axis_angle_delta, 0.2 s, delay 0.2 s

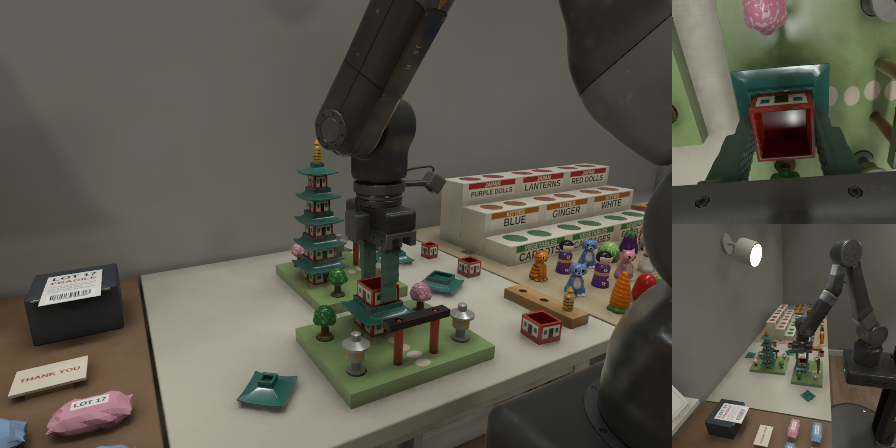R 418 84 83, 0 0 -100, -100 0 0, 43. Base. Camera -72 392 333, 86 -43 -26, -45 -89 -2

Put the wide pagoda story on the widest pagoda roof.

position: 0.0 0.0 -0.1; rotation: 0.59 -0.81 0.02 0.1; gripper: 5.6
base: 0.0 0.0 0.0
